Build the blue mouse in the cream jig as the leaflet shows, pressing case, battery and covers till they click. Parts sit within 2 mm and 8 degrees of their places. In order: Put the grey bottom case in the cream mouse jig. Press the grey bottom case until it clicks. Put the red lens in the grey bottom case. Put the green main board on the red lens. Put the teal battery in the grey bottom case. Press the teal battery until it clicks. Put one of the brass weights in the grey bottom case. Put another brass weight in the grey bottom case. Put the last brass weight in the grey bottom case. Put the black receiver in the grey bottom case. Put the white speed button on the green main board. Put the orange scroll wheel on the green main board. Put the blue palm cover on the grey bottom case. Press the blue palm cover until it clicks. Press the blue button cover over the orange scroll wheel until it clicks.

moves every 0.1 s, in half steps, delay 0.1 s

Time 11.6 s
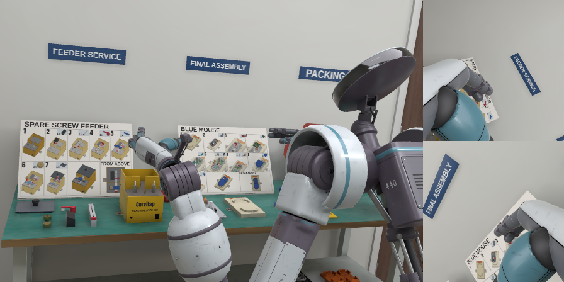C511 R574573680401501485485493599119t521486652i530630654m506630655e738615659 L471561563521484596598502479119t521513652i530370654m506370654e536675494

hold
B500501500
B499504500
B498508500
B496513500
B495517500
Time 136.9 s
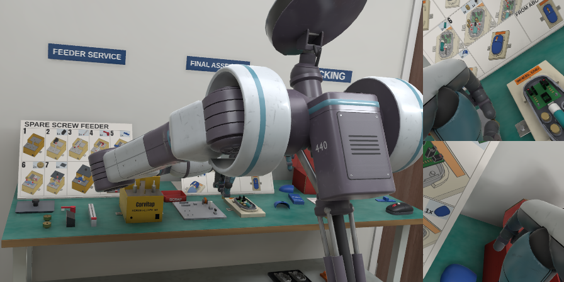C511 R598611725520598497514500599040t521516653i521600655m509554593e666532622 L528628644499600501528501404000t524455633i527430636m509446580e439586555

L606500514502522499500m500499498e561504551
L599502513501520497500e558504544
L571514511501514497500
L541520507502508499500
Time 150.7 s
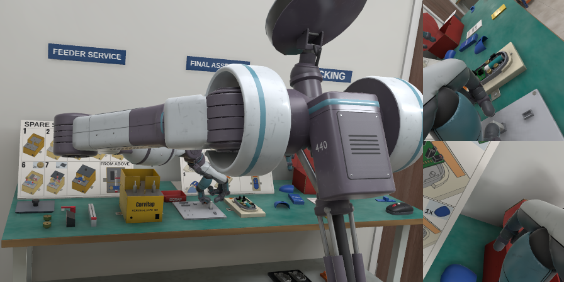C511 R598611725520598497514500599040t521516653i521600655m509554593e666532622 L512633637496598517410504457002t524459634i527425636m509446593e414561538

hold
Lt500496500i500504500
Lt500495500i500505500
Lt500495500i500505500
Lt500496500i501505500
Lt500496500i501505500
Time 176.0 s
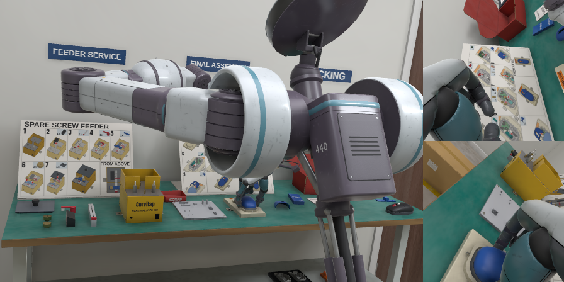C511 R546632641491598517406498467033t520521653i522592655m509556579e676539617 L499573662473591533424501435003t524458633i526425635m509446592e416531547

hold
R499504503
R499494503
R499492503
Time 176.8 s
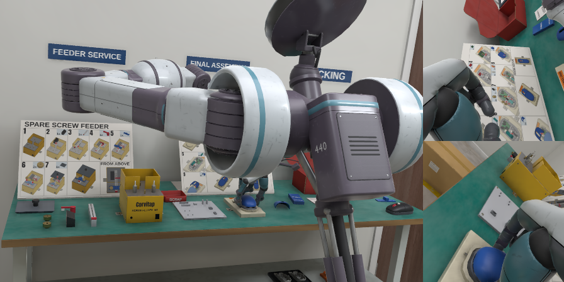C511 R546631641491598517406498466033t520521653i522593655m509556579e676538616 L499573663473591533424501435003t524458633i526425635m509446592e416531547

R501510502500502500500
R500512500
R500512500
R501516502
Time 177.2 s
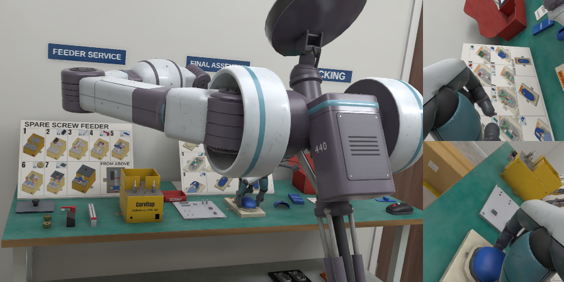C511 R546632641491598517406498467033t520521653i522592655m509556579e676539616 L499573663473591533424501435003t524458633i526425635m509446592e416531547

R501518502
R501522502
R501528502
R501530502e493506503
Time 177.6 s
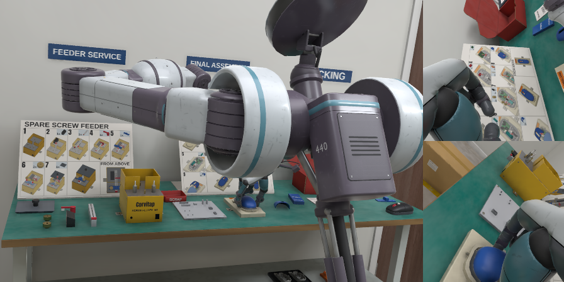C511 R546632641491598518406497467033t520521653i522592655m509556579e676539616 L499572662473590533424501435003t524458633i526425635m509446592e416531547

R501534502e491508504
Re493510503
R501532502497500499500
R501526502
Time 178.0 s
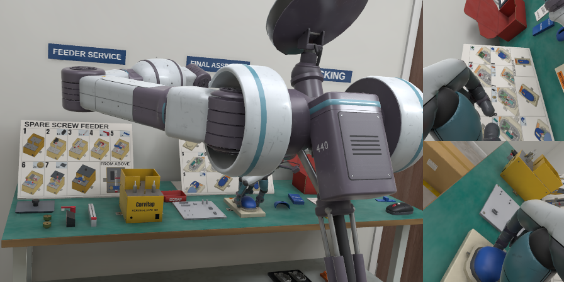C511 R546632641491598518406498467033t519521653i522592655m509556579e676539617 L499573662473590533424501435003t524458633i526425635m509446592e416530547

R501520502497496499500
hold
R499520503
hold
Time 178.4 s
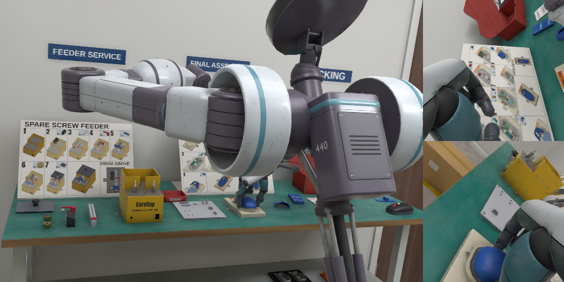C511 R546632641491598517406498466033t520521653i522592655m509556579e676539617 L499573662473591533424501435003t524458633i526425635m509446592e416530547

R501520502
R501518502
R501506502
R501494502
R499492503
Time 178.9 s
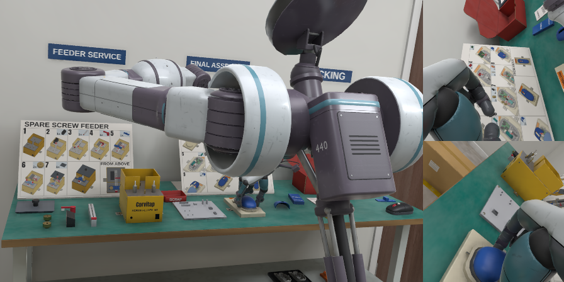C511 R546632641492598517406498466033t520521653i522593655m509556579e676539616 L499573663473591533424501435003t524458633i526425635m509446592e416530547

hold
hold
hold
R501500497502502504500
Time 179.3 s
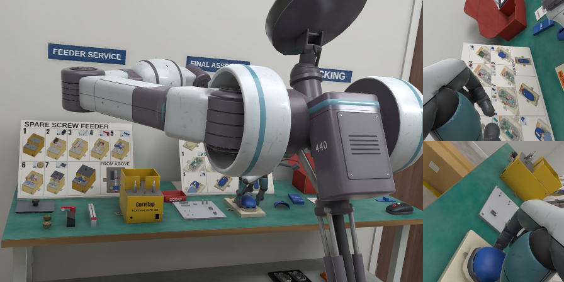C511 R546631642491598517406498466033t520521653i522593655m509556579e676539616 L499573663473591533424501435003t524458633i526425635m509446592e416530547

R501502497501504506500
R503502496500504504500
hold
hold
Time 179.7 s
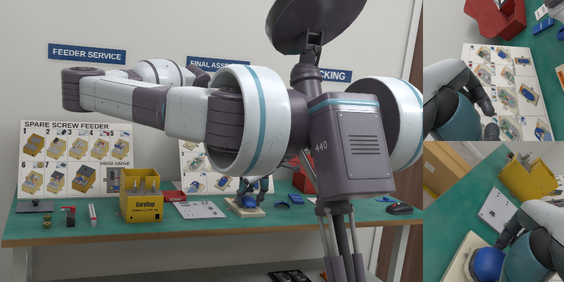C511 R547631641489598517405495468033t520521653i522593655m509556579e678539615 L499573663473591533424501435003t524458633i526425635m509446592e416530547

hold
hold
R500504500
R500506500
R500506500e495492504
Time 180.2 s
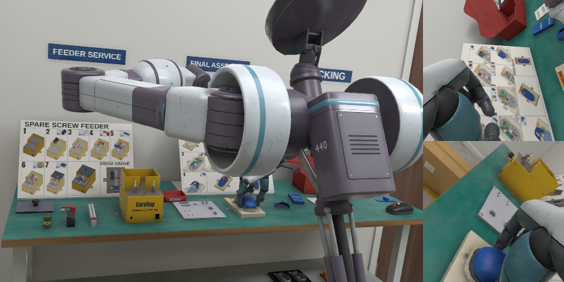C511 R547632641489598517405495468033t520521653i522592655m509556579e678540615 L499573663473591533424501435003t524458633i526425635m509446592e416530547

R500506500e497492504
R498506501e496502502
R500500500
hold
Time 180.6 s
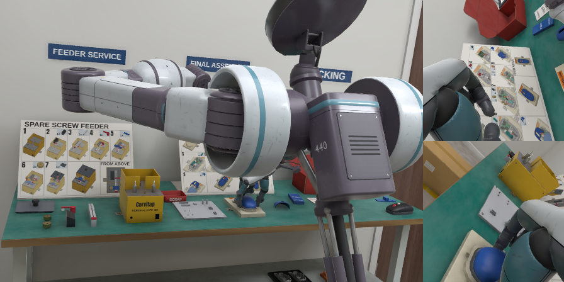C511 R547632641489598517405495468033t520521653i522592655m509556579e678539616 L499572663473590533424501435003t524458633i526425635m509446592e416530547

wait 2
L500500500
hold
Rt504531494i504471493
Rt502515498i502486498
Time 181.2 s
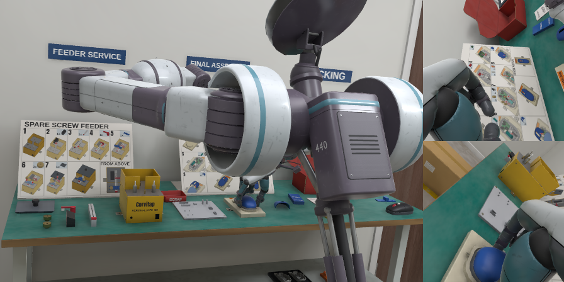C511 R547632641489598517405495468033t520521653i522592655m509556579e678539615 L499573663473591533424501435003t524458633i526425635m509446592e416530547

Rt500499500i500499500
Ri500501500
hold
Rt500500499i500501500
Rt500499500i500501500
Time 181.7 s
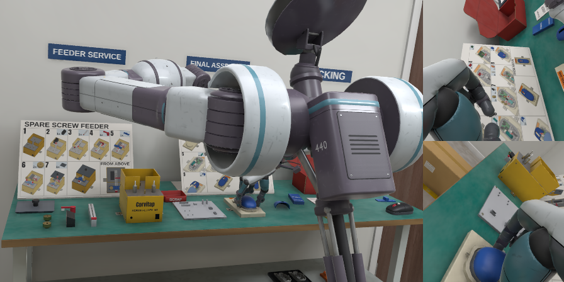C511 R547632641489598517405495468036t520519653i521595655m509556579e678539615 L499573663473591533424501435003t524458633i526425635m509446592e416530547

Rt500495500i500505500m500500501
Rt501495500i500506499m500499506
Rt501498500i500504499m500498509
Rt501501500i500501500m500498509
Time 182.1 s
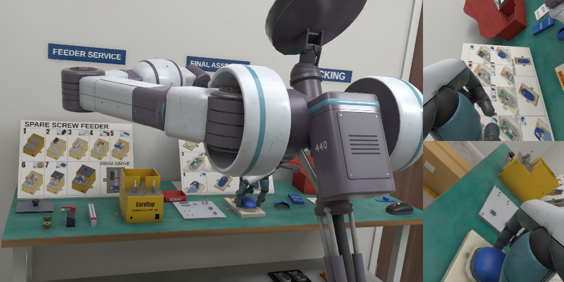C511 R547632641489598517405495468043t520515653i521600654m509555582e678539615 L499573663473591533424501435003t524458633i526425635m509446592e416530547

Rt501502500i500499500m500500507
R500498500m500500505
R500494500i500499500
R498488501m500500502
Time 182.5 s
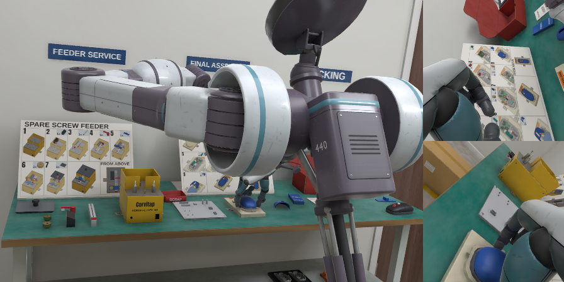C511 R547632641489598517405495468040t521516653i521599654m509554591e678539615 L499573663473591533424501435003t524458633i526425635m509446592e416530547

R498472501501500497500
R498454501503498492500e494470505
R498454501503498492500e492470506
Re497480504
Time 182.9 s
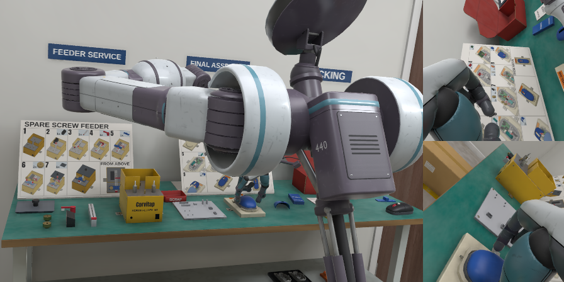C511 R546625641492598519406499467040t521516653i521599654m509554592e677534616 L499573663473591533424501435003t524458633i526425635m509446592e416530547

hold
R500500500
hold
Rt500504500i500496500
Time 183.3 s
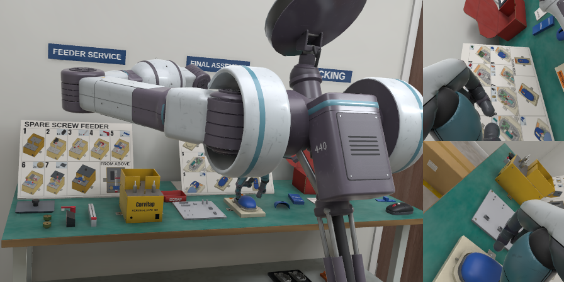C511 R546623641493598519406500467040t521516653i521599654m509554592e677534616 L499573663473591533424501435003t524458633i526425635m509446592e416531547

Rt500507500i500493500
Rt500510500i501490500
Rt500511500i501489500
Rt500510500i501489500
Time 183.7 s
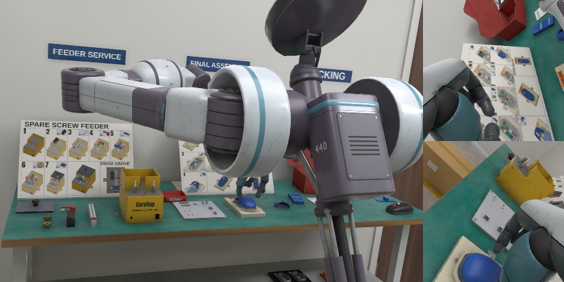C511 R546623641493598519406500467028t521524653i522591655m509554592e677533616 L499573663473591533424501435003t524458633i526425635m509446592e416531547

Rt500509500i500496500
Rt500503500i500496500
Rt500502500i500497500
Rt500499500i500499500
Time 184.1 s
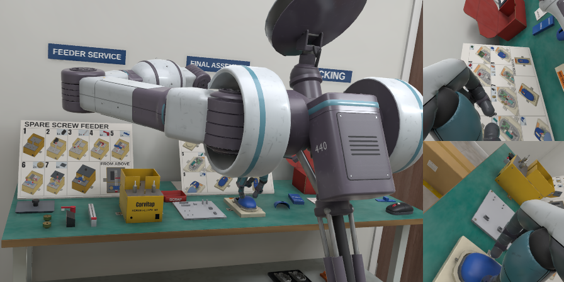C511 R546623641493598519406500467016t521533653i523583655m509554592e677534616 L499573663473591533424501435003t524458633i526425635m509446592e416531547

Rt501509498i501492498m500500499
Rt500501500i500499500m499500501
Rt500501500i500499500
Rt500509498i501491498m500500498
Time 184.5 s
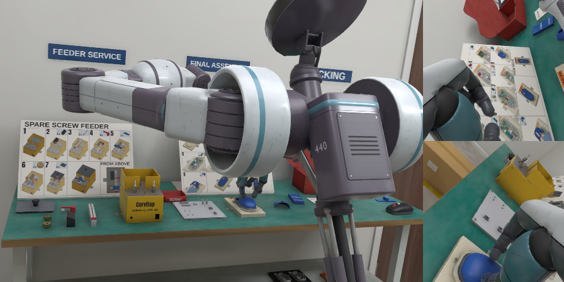C511 R546623641493598519406500467010t522536652i523579654m509554592e677534616 L499573663473591533424501435003t524458633i526425635m509446592e416531547

Rt500499501i500501501m501500500
R500504500t500503500i500498500m500500499
R500508500t500495501i499506501m500500502
R500512500
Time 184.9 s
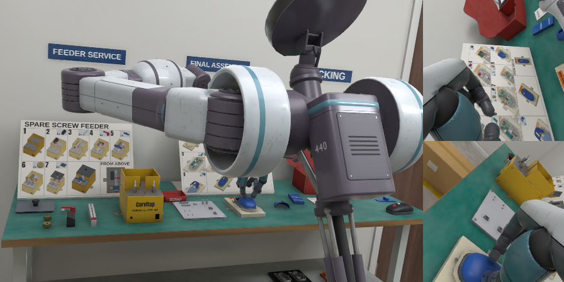C511 R546624641493598519406500467007t521538653i524577654m509554592e677534616 L499573663473591533424501435003t524458633i526425635m509446592e416531547

R500512500m500500501
R500512500
R500514500t500499501i500501501
R501518502t500502500i500499500m500500499
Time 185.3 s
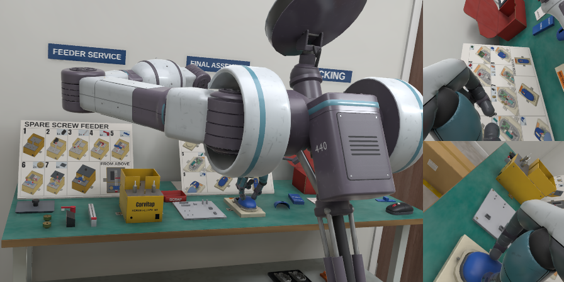C511 R546625641493598519406500467010t521536653i523580654m509554593e677534616 L499573663473591533424501435003t524458633i526425635m509446592e416531547

R501522502t501505499i501496499m500500497
R501524502m500499496
Rm500500496
R501516502m500500496
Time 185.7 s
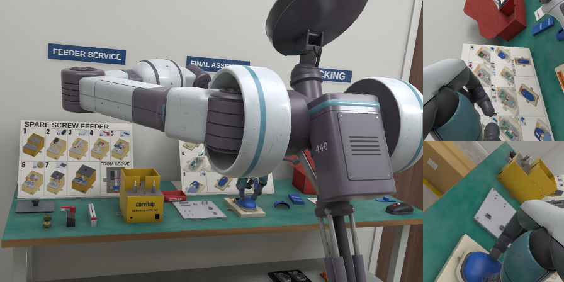C511 R546625641493598520406500467010t521536652i523580654m509554591e677535616 L499573662473590533424501435003t524458633i526425635m509446592e416531547

R501506502m500500496
R501496502m500500497
R501488502m500500499
R500488500
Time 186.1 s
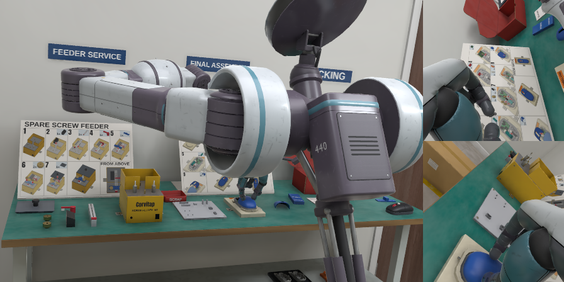C511 R546625641494598519406500467009t521538652i524579654m509554586e677535616 L499573663473591533424501435003t524458633i526425635m509446592e416531547

R499492498t500502500i500498500
Rt500495501i499504501m500500507
hold
hold
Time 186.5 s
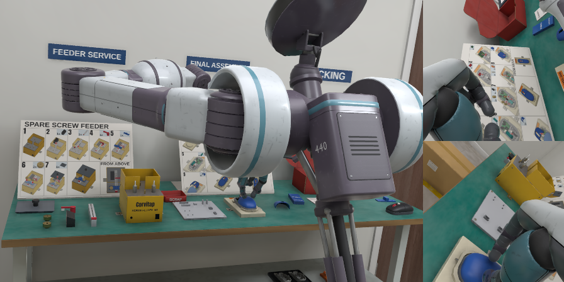C511 R546623641493598519406500467007t522539652i524578654m509554589e677534616 L499573663473591533424501435003t524458633i526425635m509446592e416531547

hold
R502504499t500498500i500502500
R503508501t500495500i499505500
R503510501t500491500i499509500
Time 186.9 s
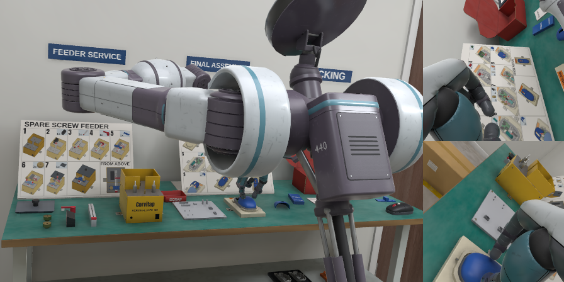C511 R547624641493598519406500467013t522534653i523582654m509554593e677535616 L499573663473591533424501435003t524458633i526425635m509446592e416531547

R500508500t500489500i499511500
R500506500t500488500i499511500
R500504500t500489500i499511500
R500506500i499507500
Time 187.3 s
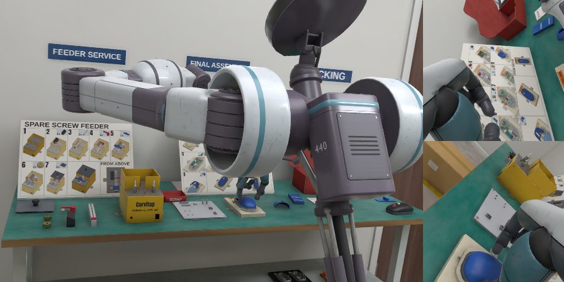C511 R547625641493598519406500467034t521521653i522595655m509554593e677535616 L499573663473591533424501435003t524458633i526425635m509446592e416531547

R500506500
R500510500
R500510500
R500516500
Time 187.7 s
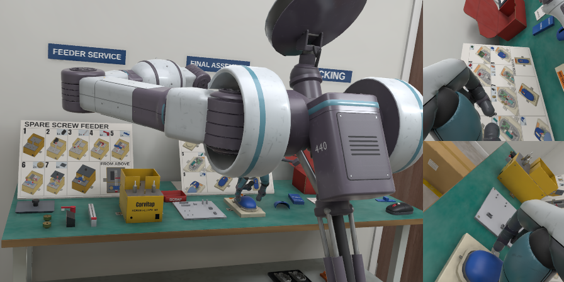C511 R547627641493598519406500467039t521517653i521599655m509554593e677536616 L499573663473591533424501435003t524458633i526425635m509446592e416531547

R500520500
R500520500
R500512500
R500506500
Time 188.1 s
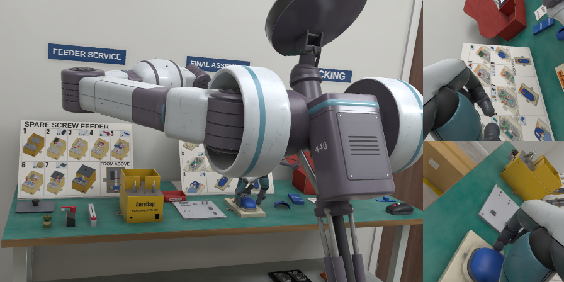C511 R547631641493598519406500467039t521517653i521599655m509554593e676538617 L499573663473591533424501435003t524458633i526425635m509446592e416531547

hold
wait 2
Rt500505500i500496500
Rt500506500i500495500
Ri500495500
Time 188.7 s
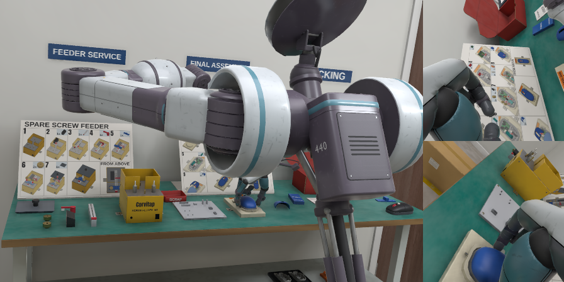C511 R547631641493598519406500467036t521519653i521597655m509554593e676538617 L499573663473591533424501435003t524458633i526425635m509446592e416531547

Rt500499500i501495500
Rt500503500
Rt501512499i502488499m500500497
Rt501521497i502481497m500499496
Rt501522496i502480496
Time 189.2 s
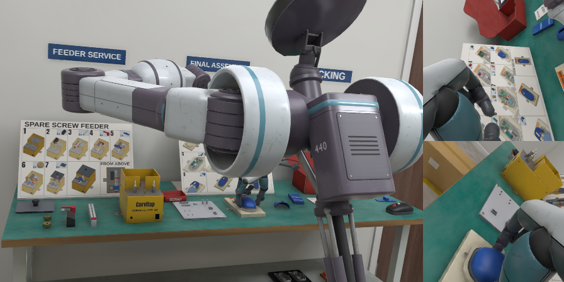C511 R547631641493598519406500467032t522521653i522593655m509554590e676538617 L499573663473591533424501435003t524458633i526425635m509446592e416531547

R500498500t502523496i503478496m500500496
R500496500m500500496
Rm500500496
R500496500m500500496
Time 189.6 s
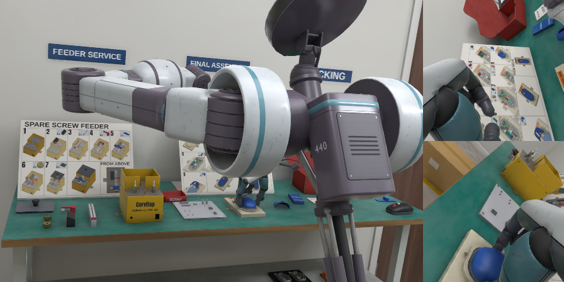C511 R547631641493598519406500467031t522522653i522593655m509554585e676538616 L499573663473591533424501435003t524458633i526425635m509446592e416531547

hold
Rm500500496
hold
hold
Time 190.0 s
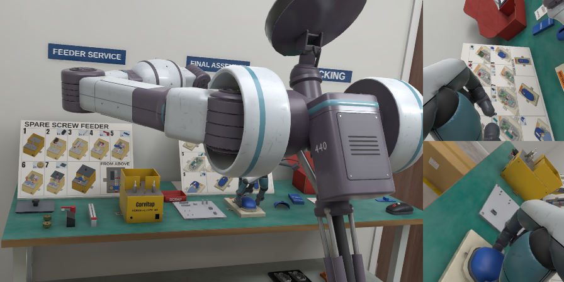C511 R547631641493598519406500467031t522522653i522593655m509554581e676538616 L499573663473591533424501435003t524458633i526425635m509446592e416531547

R500500500m500501498
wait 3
R500498500t501513498i501487498m500501500
R500496500t500502500i500498500m500500501
R500494500t500499500i500501500m500499500
Rm500499500
Rt500499500i500501500
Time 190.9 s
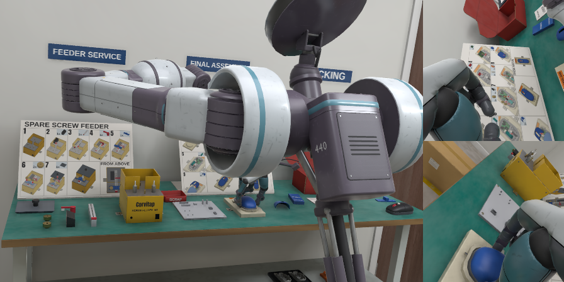C511 R547630642493598519406500467034t522521653i522595655m509554579e677538616 L499573663473591533424501435003t524458633i526425635m509446592e416531547

hold
Rt500496500i500504500
Rt500494500i500506500m500500506
Rm500500507
Rt500497500m500499509
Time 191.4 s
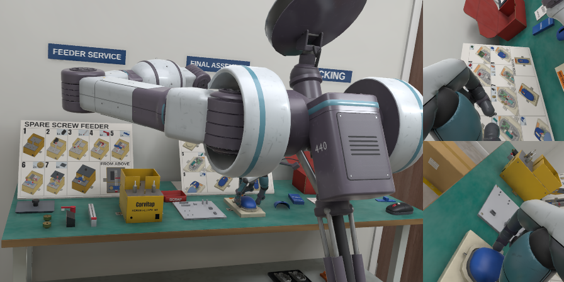C511 R547630642493598519406500467041t522516653i522600655m509554582e677538616 L499573663473591533424501435003t524458633i526425635m509446592e416531547

Rm500500508
Ri499500500
Rm500501504
hold
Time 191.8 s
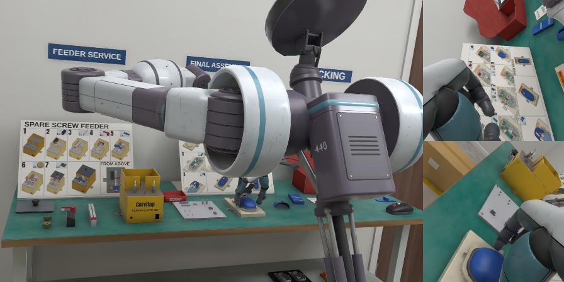C511 R547630641493598519406500467043t522514653i521602655m509554591e677538616 L499573663473591533424501435003t524458633i526425635m509446592e416531547

R500490500
R503466501
R515450508504502500500t499501500
R546454527509510500500
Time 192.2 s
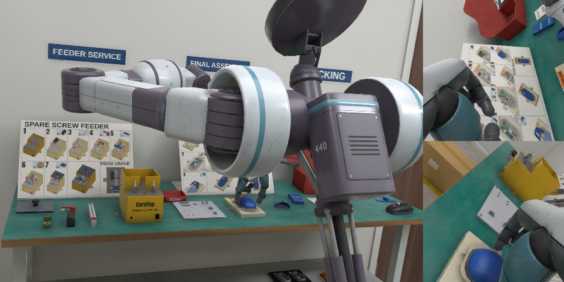C511 R547626642493598519406500467043t522514653i521602655m509554593e679536615 L499573663473591533424501435003t524458633i526425635m509446592e416531547

R573472543512516503500e562484453
R591488553515518504500e570492443
R594498555515520504500e566496443
R595502557516520501500
